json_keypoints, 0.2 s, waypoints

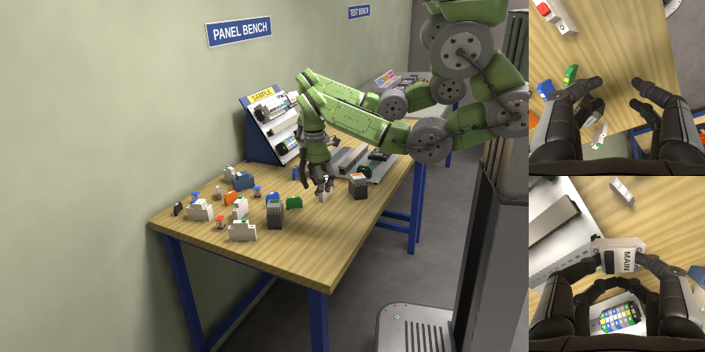R 503 -195 129, 0 1 -100, 67 74 1, 37, tips 19 -25 146, 18 29 146, -18 4 139, -18 -5 139. L 415 135 130, 0 0 -100, -73 68 0, 40, tips 18 28 147, 18 -28 146, -18 -28 146, -18 28 146. Base. Camera 218 1046 614, 33 -84 -42, -94 -32 -10
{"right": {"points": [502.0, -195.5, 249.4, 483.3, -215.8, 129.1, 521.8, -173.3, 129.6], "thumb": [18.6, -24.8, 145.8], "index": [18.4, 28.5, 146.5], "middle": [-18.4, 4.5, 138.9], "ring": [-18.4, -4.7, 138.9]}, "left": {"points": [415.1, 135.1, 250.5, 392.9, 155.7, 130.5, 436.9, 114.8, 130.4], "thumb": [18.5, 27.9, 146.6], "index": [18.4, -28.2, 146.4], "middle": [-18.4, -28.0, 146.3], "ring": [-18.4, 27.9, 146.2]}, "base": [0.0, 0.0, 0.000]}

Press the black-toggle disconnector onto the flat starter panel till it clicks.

{"right": {"points": [483.9, -219.3, 249.7, 464.2, -228.1, 129.8, 503.3, -211.2, 129.7], "thumb": [18.5, 17.8, 120.2], "index": [18.4, -30.5, 104.0], "middle": [-18.4, -27.3, 114.2], "ring": [-18.4, 27.1, 114.2]}, "left": {"points": [414.7, 135.2, 250.7, 392.4, 155.9, 130.7, 436.8, 114.7, 130.6], "thumb": [18.5, 28.2, 146.7], "index": [18.4, -29.1, 146.5], "middle": [-18.4, -28.8, 146.4], "ring": [-18.4, 28.7, 146.3]}, "base": [0.1, 0.0, 0.000]}
